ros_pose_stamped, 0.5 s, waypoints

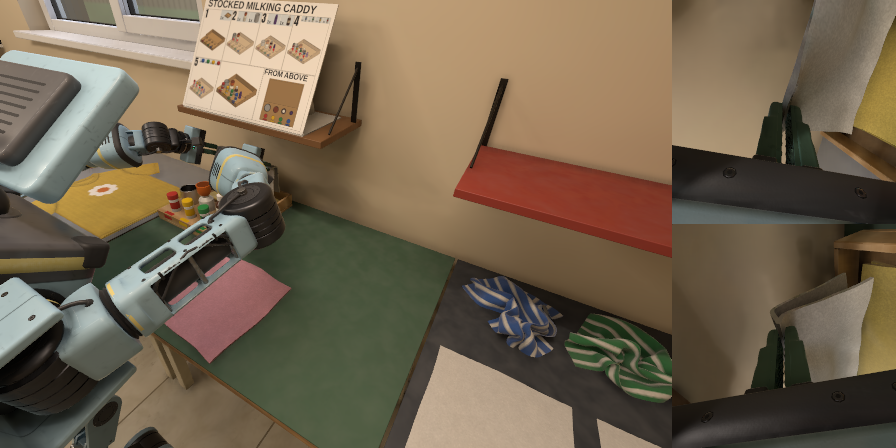R 770 -22 168, 89 18 -43, -43 1 -90, 4. L 773 187 171, 88 -19 -43, -44 0 -90, 6. Base. Camera 58 -664 607, 73 38 -57, 50 -87 5
right_pose: {position: {x: 0.7703, y: -0.0222, z: 0.1681}, orientation: {x: -0.628, y: 0.565, z: -0.320, w: 0.429}}
right_gripper: {position: 0.0043}
left_pose: {position: {x: 0.7733, y: 0.1866, z: 0.1709}, orientation: {x: -0.561, y: 0.633, z: -0.430, w: 0.316}}
left_gripper: {position: 0.0058}
base: {forward: 0.0000, left: 0.0000, turn_left: 0.000}

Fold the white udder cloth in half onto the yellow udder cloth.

right_pose: {position: {x: 0.7711, y: -0.0226, z: 0.1685}, orientation: {x: -0.627, y: 0.565, z: -0.321, w: 0.430}}
right_gripper: {position: 0.0000}
left_pose: {position: {x: 0.7745, y: 0.1875, z: 0.1712}, orientation: {x: -0.564, y: 0.636, z: -0.424, w: 0.314}}
left_gripper: {position: 0.0073}
base: {forward: 0.0000, left: 0.0004, turn_left: 0.000}
